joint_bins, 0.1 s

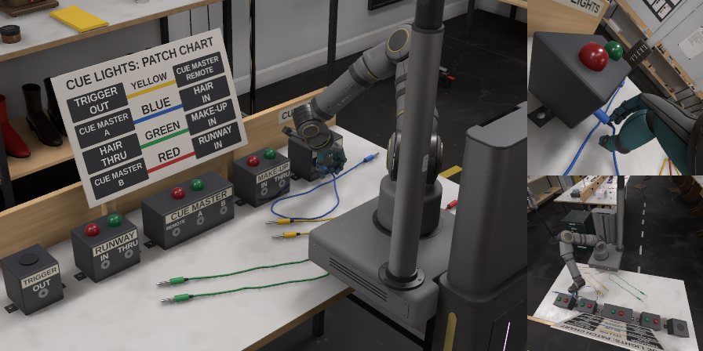R joints 51 51 50 117 90 -69 -34, 432 -134 42, 3 3 -100, 0 -100 -3, 29, tips 13 20 105, 18 59 105, 5 63 104. Torso joints 577. Base. Camera -844 1182 1120, 65 -56 -51, -65 -76 0

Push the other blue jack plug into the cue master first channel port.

128 128 128 128 128 128 128 84 128 128 128 128 127 128 127 126 128 128 128 128 128
